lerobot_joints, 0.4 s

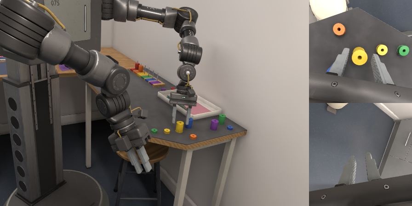R joints 93 24 -123 102 -46 -32 65, 608 -178 90, 52 5 -85, 84 10 53, 21. L joints 88 38 -116 100 -48 -6 88, 532 236 51, 13 -22 -97, -87 -50 0, 47. Torso joints 736. Base. Camera 918 -718 563, -44 81 -40, 85 51 10
{"right_j1.pos": 93.4, "right_j2.pos": 24.3, "right_j3.pos": -122.9, "right_j4.pos": 101.7, "right_j5.pos": -46.0, "right_j6.pos": -32.5, "right_j7.pos": 65.2, "right_grip.pos": 19, "left_j1.pos": 87.6, "left_j2.pos": 38.3, "left_j3.pos": -116.1, "left_j4.pos": 99.6, "left_j5.pos": -48.2, "left_j6.pos": -6.1, "left_j7.pos": 88.3, "left_grip.pos": 43, "t1.pos": 736.4, "forward.pos": 0.0, "left.pos": 0.0, "turn_left.pos": 0.0}

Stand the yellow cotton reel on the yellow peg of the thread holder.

{"right_j1.pos": 93.4, "right_j2.pos": 24.3, "right_j3.pos": -122.9, "right_j4.pos": 101.7, "right_j5.pos": -46.0, "right_j6.pos": -32.5, "right_j7.pos": 65.3, "right_grip.pos": 19, "left_j1.pos": 84.7, "left_j2.pos": 37.9, "left_j3.pos": -116.3, "left_j4.pos": 97.5, "left_j5.pos": -46.0, "left_j6.pos": -7.3, "left_j7.pos": 86.3, "left_grip.pos": 43, "t1.pos": 736.5, "forward.pos": 0.0, "left.pos": 0.0, "turn_left.pos": 0.0}
